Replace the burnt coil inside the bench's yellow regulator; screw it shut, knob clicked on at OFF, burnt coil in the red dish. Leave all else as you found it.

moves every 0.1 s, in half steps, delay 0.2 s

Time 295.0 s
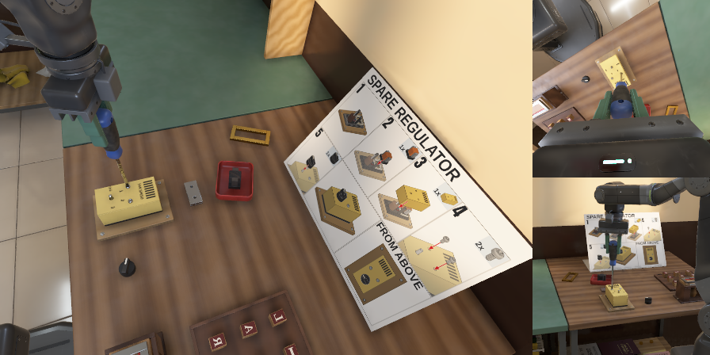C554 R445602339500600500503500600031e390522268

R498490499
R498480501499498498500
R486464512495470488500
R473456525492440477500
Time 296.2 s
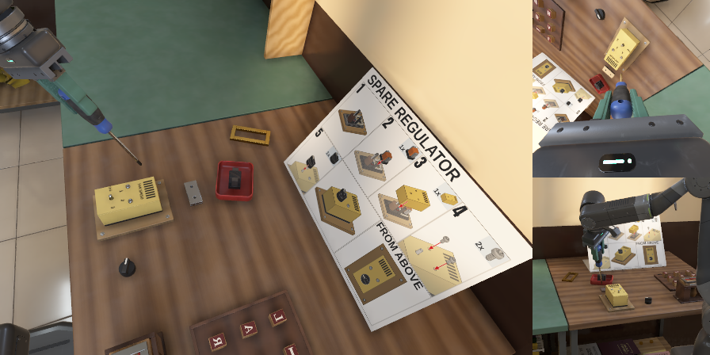C554 R432603353550587498416549522031e380522271

R485534514449412470500
R488532513447414469500
R493532510444414471500
R497532510442416470500
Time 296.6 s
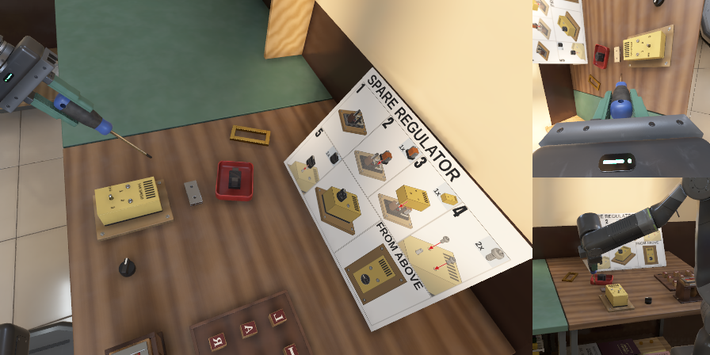C554 R429611356568573507440560447031e378523274

R503532509440418469500
R507532511438420469500
R512538510437424466500
R512548508442430470500
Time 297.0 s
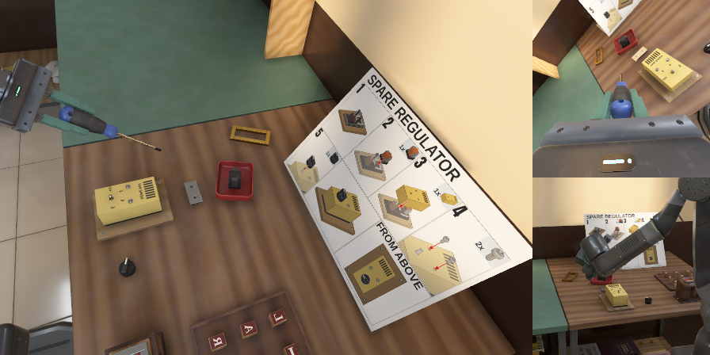C554 R429618359575563521501531405031e378524277

R509556505463456483500
R504554501487484494500
R500536500
R499516498500500500500
